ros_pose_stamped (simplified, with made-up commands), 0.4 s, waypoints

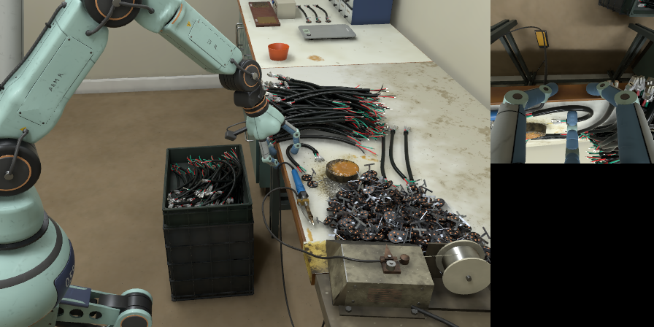R 550 214 760, 40 8 -91, 42 87 27, 51, tips 0 -34 147, 29 17 146, -30 17 147. Camera 380 -865 1411, 6 85 -53, 100 -8 -1
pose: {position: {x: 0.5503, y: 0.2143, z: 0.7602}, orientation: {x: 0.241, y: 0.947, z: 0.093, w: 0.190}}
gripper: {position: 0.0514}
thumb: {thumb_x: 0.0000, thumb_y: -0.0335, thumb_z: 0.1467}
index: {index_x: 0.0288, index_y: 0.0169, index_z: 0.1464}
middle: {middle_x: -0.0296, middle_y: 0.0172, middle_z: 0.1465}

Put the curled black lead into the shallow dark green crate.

pose: {position: {x: 0.5437, y: 0.2141, z: 0.7642}, orientation: {x: 0.237, y: 0.949, z: 0.091, w: 0.185}}
gripper: {position: 0.0152}
thumb: {thumb_x: 0.0000, thumb_y: -0.0126, thumb_z: 0.1468}
index: {index_x: 0.0120, index_y: 0.0069, index_z: 0.1465}
middle: {middle_x: -0.0128, middle_y: 0.0077, middle_z: 0.1469}
